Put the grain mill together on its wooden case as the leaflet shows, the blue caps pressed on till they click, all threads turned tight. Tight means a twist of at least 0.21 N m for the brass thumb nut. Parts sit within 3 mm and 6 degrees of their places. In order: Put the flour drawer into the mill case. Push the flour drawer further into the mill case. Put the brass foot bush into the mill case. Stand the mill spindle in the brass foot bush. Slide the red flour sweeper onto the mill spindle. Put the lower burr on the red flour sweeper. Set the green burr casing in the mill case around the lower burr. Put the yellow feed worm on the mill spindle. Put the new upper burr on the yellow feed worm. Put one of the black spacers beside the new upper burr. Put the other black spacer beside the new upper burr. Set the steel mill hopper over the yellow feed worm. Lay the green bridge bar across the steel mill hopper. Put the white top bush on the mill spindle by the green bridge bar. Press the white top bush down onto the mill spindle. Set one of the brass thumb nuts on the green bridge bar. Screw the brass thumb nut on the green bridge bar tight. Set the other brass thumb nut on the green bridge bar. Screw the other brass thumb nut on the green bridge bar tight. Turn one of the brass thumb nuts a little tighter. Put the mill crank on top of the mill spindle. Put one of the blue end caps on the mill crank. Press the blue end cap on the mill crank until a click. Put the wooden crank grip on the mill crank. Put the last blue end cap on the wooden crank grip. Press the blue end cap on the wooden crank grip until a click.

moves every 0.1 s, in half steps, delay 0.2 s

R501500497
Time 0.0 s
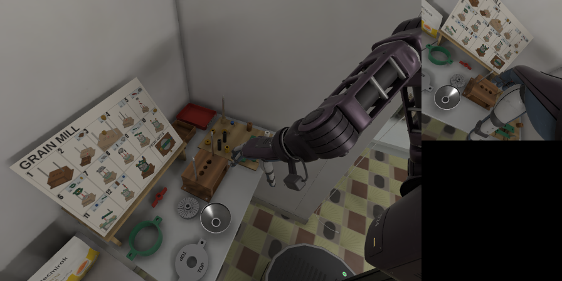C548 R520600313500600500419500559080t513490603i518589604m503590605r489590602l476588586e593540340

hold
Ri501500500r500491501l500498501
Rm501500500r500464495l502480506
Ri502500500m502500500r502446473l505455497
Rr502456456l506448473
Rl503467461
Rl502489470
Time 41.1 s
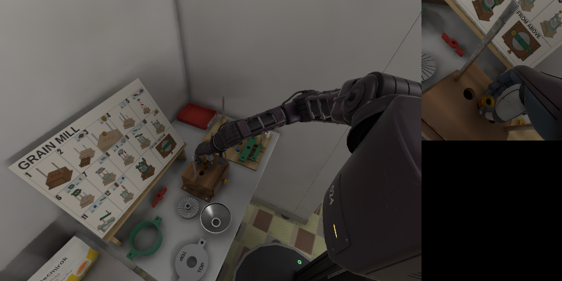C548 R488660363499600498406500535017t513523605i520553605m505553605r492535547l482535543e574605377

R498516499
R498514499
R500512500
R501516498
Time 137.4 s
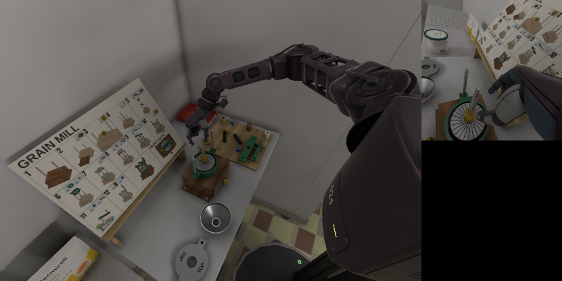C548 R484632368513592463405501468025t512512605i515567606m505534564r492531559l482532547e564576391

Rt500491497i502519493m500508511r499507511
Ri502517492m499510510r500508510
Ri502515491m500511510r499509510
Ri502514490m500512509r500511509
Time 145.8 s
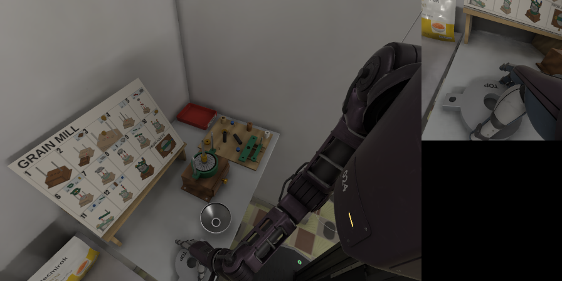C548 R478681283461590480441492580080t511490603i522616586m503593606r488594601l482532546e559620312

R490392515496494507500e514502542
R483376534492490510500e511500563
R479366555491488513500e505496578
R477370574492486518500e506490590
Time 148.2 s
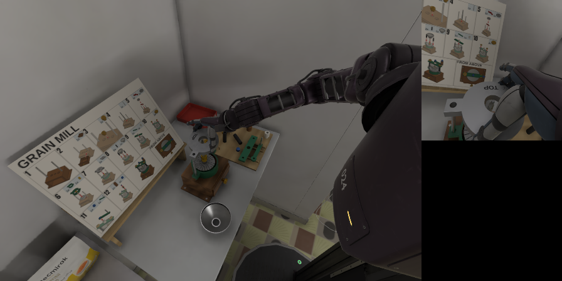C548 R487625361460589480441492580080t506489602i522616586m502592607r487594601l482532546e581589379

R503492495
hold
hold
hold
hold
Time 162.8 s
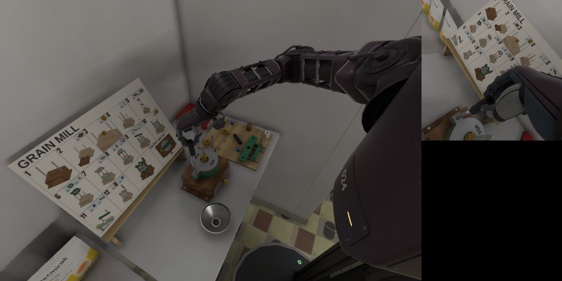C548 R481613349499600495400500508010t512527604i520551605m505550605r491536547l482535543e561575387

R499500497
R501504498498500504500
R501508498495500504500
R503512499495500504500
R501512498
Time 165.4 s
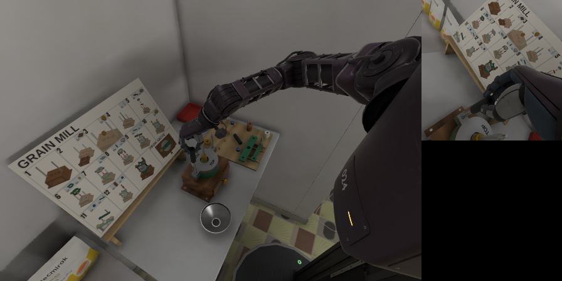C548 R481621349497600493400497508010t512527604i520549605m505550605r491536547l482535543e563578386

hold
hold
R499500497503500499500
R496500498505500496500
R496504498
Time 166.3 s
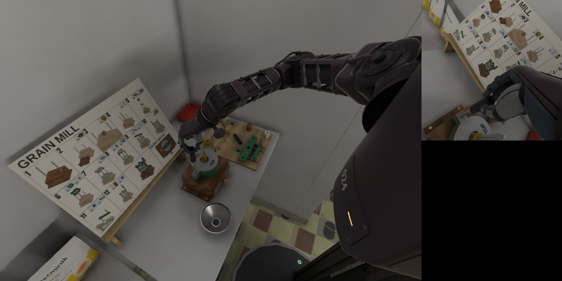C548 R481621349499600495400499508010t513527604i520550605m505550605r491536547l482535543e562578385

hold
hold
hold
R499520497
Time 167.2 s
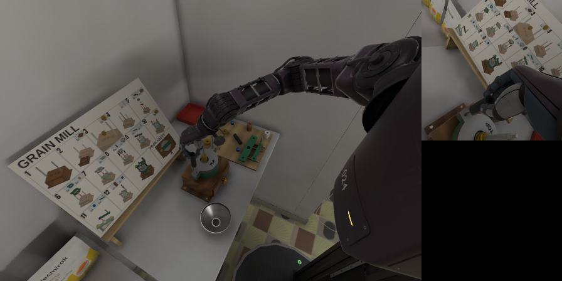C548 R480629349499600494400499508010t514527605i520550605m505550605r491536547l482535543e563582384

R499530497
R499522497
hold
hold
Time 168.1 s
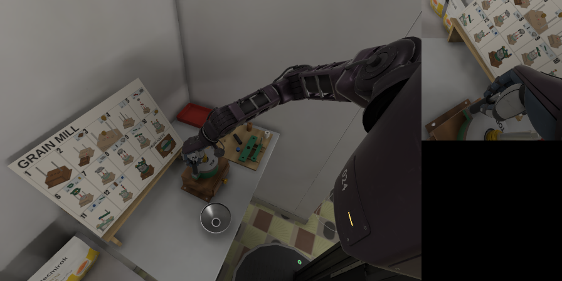C548 R480639349499600495400499508011t513527605i519550605m505550605r491536547l482535543e563586381

R499498497t500493500i500508500m500510500r500500501l500500501
R500496500t500495500i500508500r501497503l501498504
R500486512t499497500i500504500m500505500r500498505l500499503
R503478524m500501500r500499503l501498504
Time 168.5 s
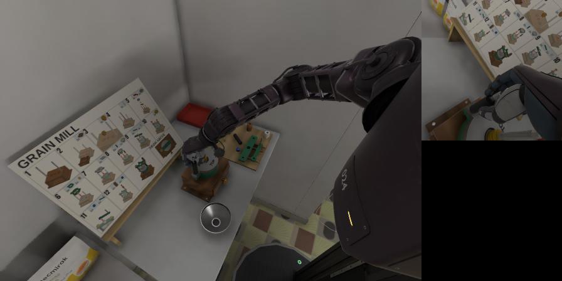C548 R481639349499600495400500508019t513523605i519555606m505554605r491536547l481535543e563586381

R503474531r500500502l500500503
R502478529r500500502l500500501
R502486517l500500501
Rr500500502l500500501
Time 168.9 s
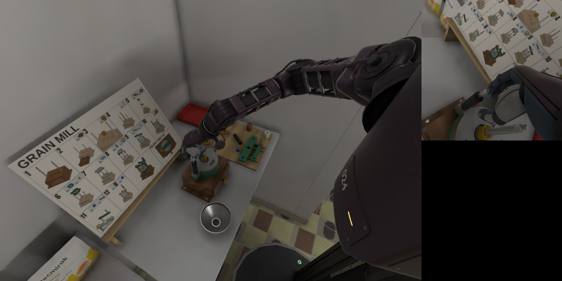C548 R481636353499600496400499508027t513519605i519559606m505559605r492534551l482533547e565583383

Rr500500502
hold
Rr500500502
R499500497i500502500m500499500r500500501
Rt500493501i499509502m500493497
Rt500483501i497520501m499484482
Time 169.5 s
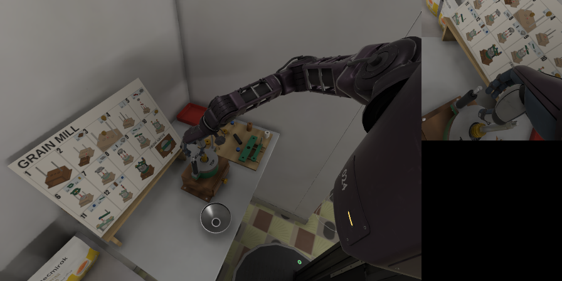C548 R481634356499600495400499508027t512519605i519559606m505559605r492534555l482534549e565581384

Rt500475499i494525498m500479466
Rt500477498i495521497m501486464
Rt500485497i496512497m501496479
Rm500499492
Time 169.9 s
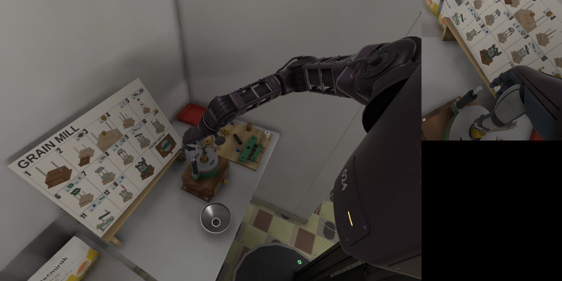C548 R481634356499600495400499508042t512505606i517577607m504542587r492534555l482534549e565581384

Rm500500496
hold
R506488506502498501500t500515501i500488501l501499501
R517468519504496502500t500517502i500488502
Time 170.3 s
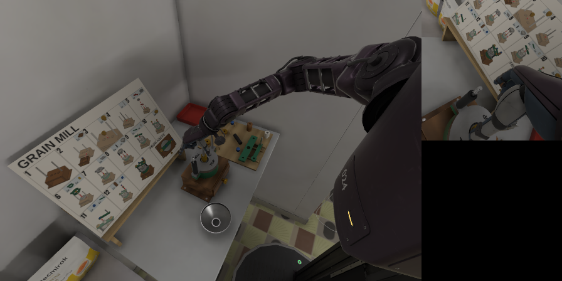C548 R481634356499600495400499508060t512490603i513589604m505537565r492534555l482534549e565581384

R535450540511494501500t500516501i500487501
R555444562517490502500t500512500i500488500
R569456581523486504500t500511500i500489500
R580478592527482505500t500506500i500489500
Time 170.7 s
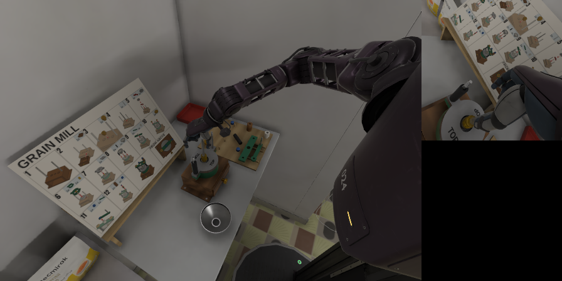C548 R485628361498600500400498505037t512507605i513575606m505537563r492534555l482533550e569576387

R584506592529480505500i500495500
R583530586527480505500t500501500i500495500
R578552579525480505500t500503500i500496500
R572568572523480504500t501500500i500498500
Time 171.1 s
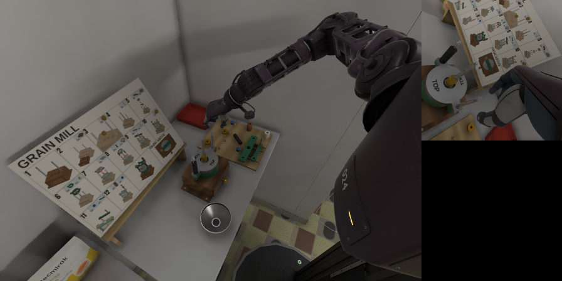C548 R499624378494599515400495494023t512514605i513564606m505537563r492534555l482533550e583556392

R566578563524480502500t501513497i501486497m500500499r500500499l500500499
R557582554524482502500t500506499i500493499r500500499l500501500
R552586551527480501500t500501500i500502500m500499500r500500501l500500501
R546594548526482503500i499507501m500500501r500500501l500500501
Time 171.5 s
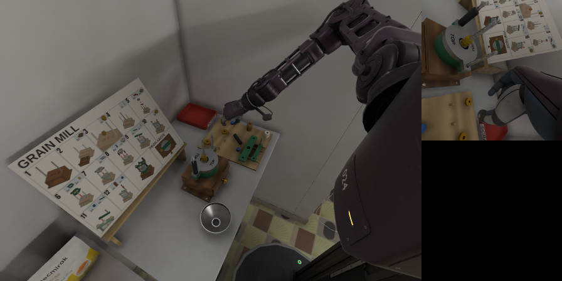C548 R514638395487594532403494478012t513521604i513555604m505537562r492534555l482533549e588549392

R543604546526482503500t500496501
R534610537524486502500
R527608526518488501500e497600469
R516588513511494501500
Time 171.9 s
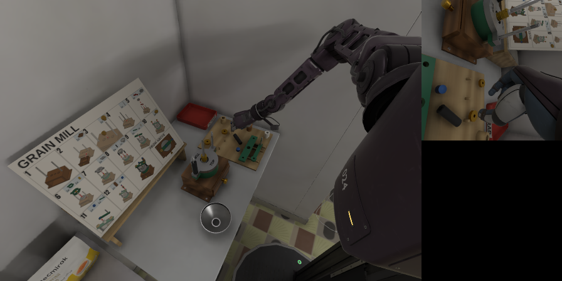C548 R523655404482588543406497467016t513519604i513560605m505537563r492534556l482533550e589561390

R503564504506496501500
R498532499
hold
hold
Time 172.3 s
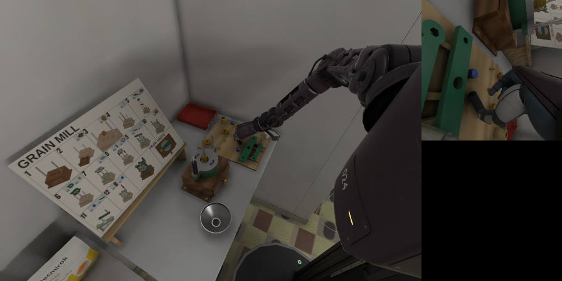C548 R526674408479584550408499462018t513518605i513560605m505537563r492534556l482533550e588577385

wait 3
R496498498
hold
R497498496
hold
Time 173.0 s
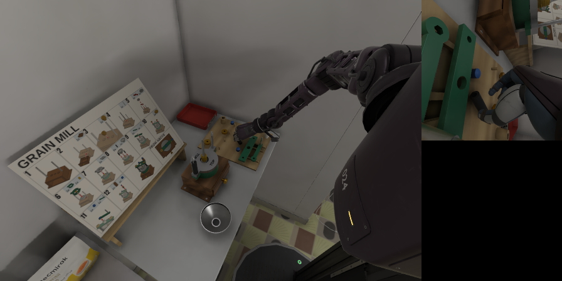C548 R526674408479584550408500462018t513518605i513560605m505537563r492534556l482533550e587579384

hold
hold
R499510497
R500522496
R500526496
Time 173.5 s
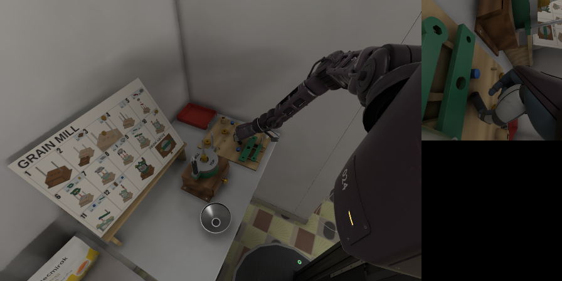C548 R526674408479584550408500462018t513518605i513560605m505537563r492534556l482533550e587579384

R498520495
R499512497
hold
hold
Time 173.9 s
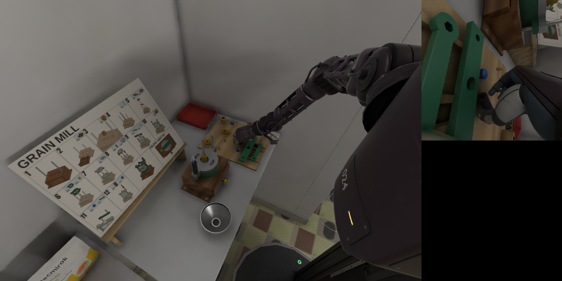C548 R526678408479584550408499462018t513518605i513560605m505537563r492534556l482533550e585582383

R499498497
hold
Rt500506500i500496500
hold
Rt500506500i500496500
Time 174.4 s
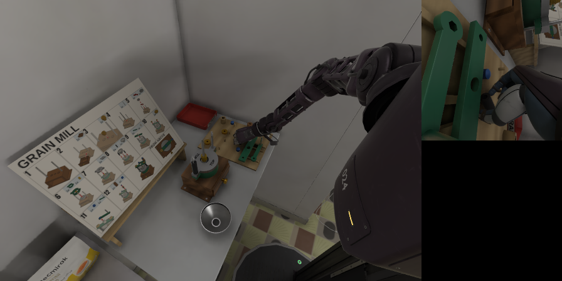C548 R526679408479584550408500462018t513518605i513560605m505537563r492534556l482533550e585583382

Rt500505500i500496500
Rt500504500i500496500
Rt500505500i500496500
Rt500505500i500495500
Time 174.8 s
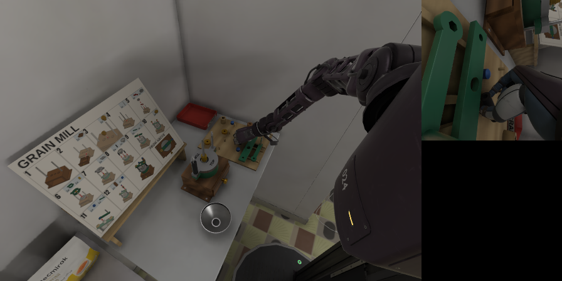C548 R526679408479584550408500462008t513525605i513555605m505537563r492534556l482533550e585583382

Rt500503499i500498499
Rt501508497i501492497m500500498r500500498l500500499
Rt501513495i502487495m500500497l500500498
R499490497498502499500t501515494i502486495r500500497l501500498
R499472497497504501500t501514495m500500497l501500498
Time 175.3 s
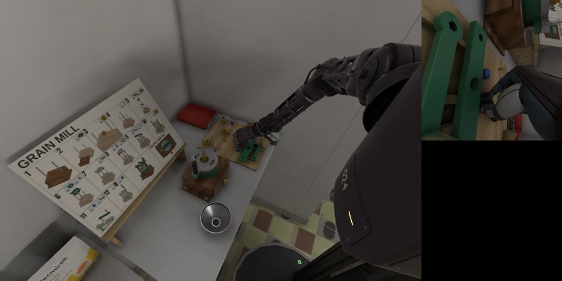C548 R526679408479584550408500462005t513527605i513553605m505537563r492534555l482533550e585583382

R497452494493510508500m500500497r500500498l501500498
R497436489486522517500r500500498
R494428483478534524500m500500497r500500498l500500498
R492420482473540528500
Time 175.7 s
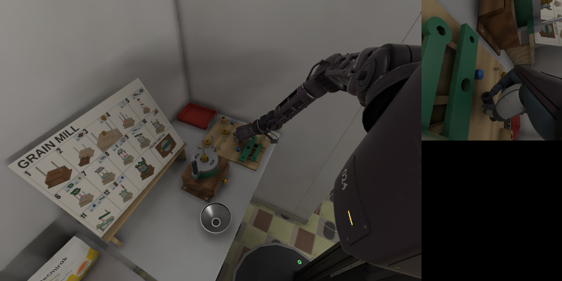C548 R526675408479585549407497464003t513529604i513553605m505537559r492533553l483533548e587579384

R488418480469542531500m500500498r500500498l500500498
R486414479468544533500m500500498r500500498
R484416475468542533500
R482414474468542533500m500500498r500501498l500501498
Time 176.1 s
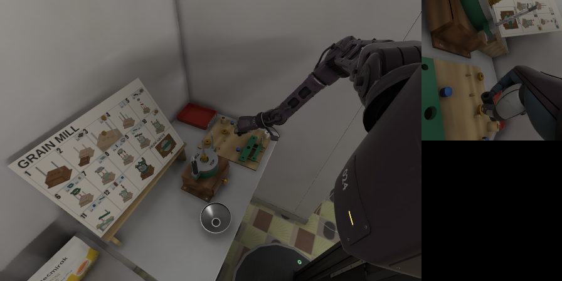C548 R525662405475588541403479487004t513529604i513553605m505537556r492533551l482533546e592569387

R476410473466540534500
R471404470463540534500
R463398464463536534500
R454394459461534533500m500501499r499501499l500501500
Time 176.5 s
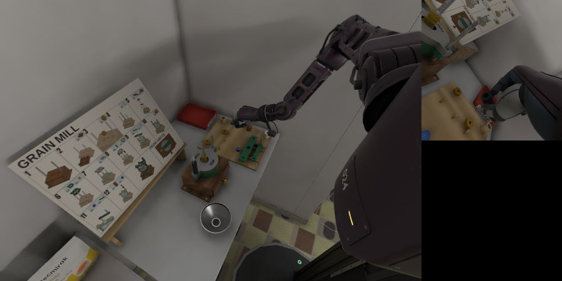C548 R521643399465589529413457526004t513529604i513553605m505537554r492534548l482534543e592557390

R448398458458530534500
R444410456457530533500
R448430458455530532500
R455452462456532531500
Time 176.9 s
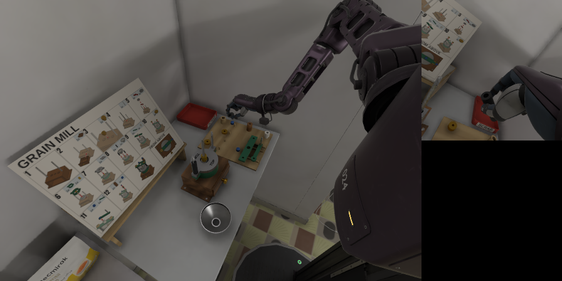C548 R513622392450585515434451557004t513529604i513553605m505538553r491535547l482535543e588546392

R463472468457532529500
R470484472457534529500
R475494475458536527500
R479502477459538525500
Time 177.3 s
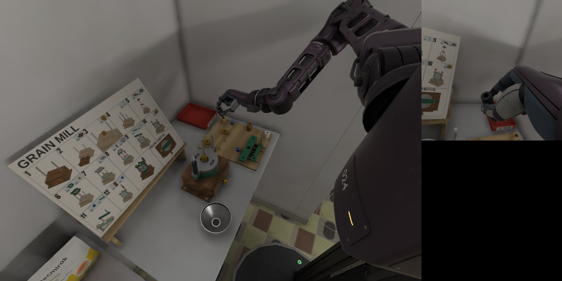C548 R503611384435576503459461582004t513529604i513553605m505538553r491535547l482535543e589550392

R480510478459538525500
R482514479460536524500e505598466
R486520481466530520500e511598458
R493528487476522514500e516586454
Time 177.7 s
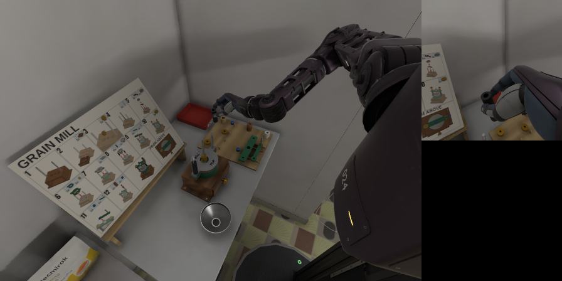C548 R499611380424565501483480596004t512529604i513553605m505538553r491535547l482535543e589566389

R497526494486514508500e512556466
Re507526483
hold
R498500499
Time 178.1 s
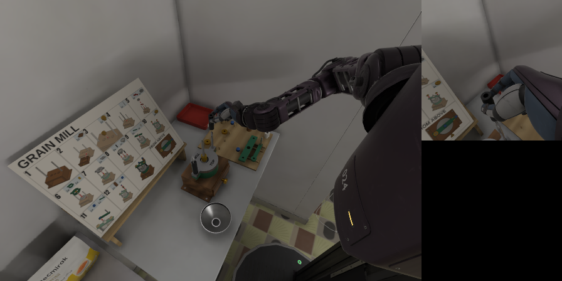C548 R497615378417555503503500600004t512529604i513553605m505538553r491535547l482535543e591582381

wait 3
R499500497
hold
hold
R499502497503500499500
R499506493505500498500e504516489
R498510492507500499500e505524482
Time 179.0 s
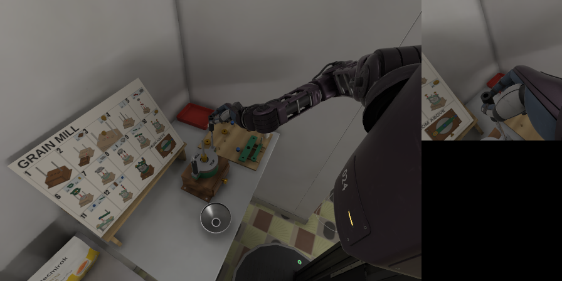C548 R497616377416555503505501600004t512529604i513553605m505538553r491535547l482535543e591583380

R499512493e508524482
R500512496503500499500e509518484
R499512497e509516484
R498510499e508514486
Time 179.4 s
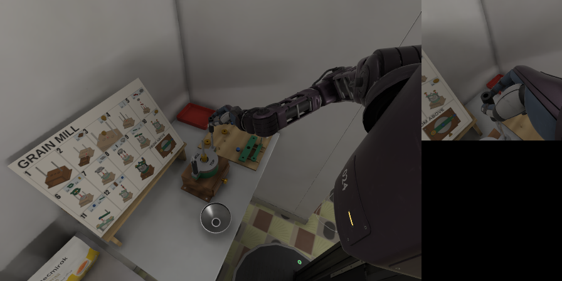C548 R496618377417555505505498600004t512529604i513553605m505538553r491535547l482535543e592587378

R498512499e509516484
R499512497e509516484
R499512497e509516484
R499512497e507516483
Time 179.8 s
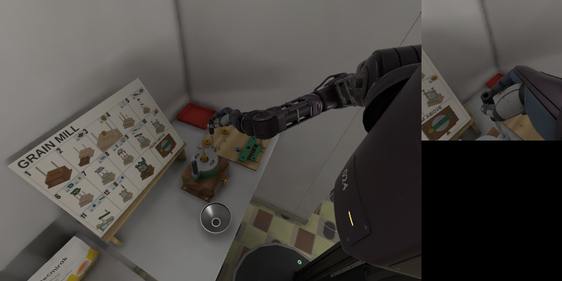C548 R496620377417556505505498600004t512529604i513553605m505538553r491535547l482535543e594591374

R498512499e508516482
R499512497e508514482
R499512497e507514483
R499512497e507514483
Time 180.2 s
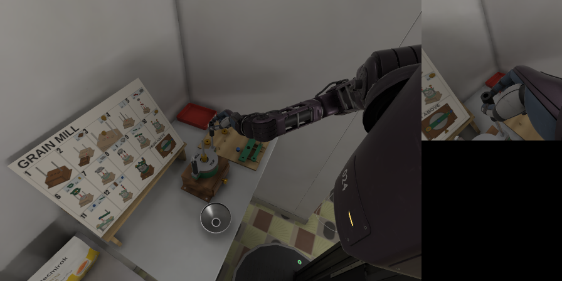C548 R496623377417556505505498600004t512529604i513553605m505538553r491535547l482535543e595594371

R498506499
hold
hold
R499520497e505514482
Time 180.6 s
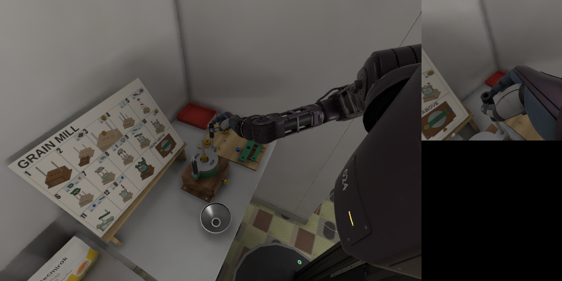C548 R496624377417556505505498600004t513529604i513553605m505538553r491535547l482535543e596597368

R499542497e509530464
R499558497
R501556498t502513496r500501500
R500550500
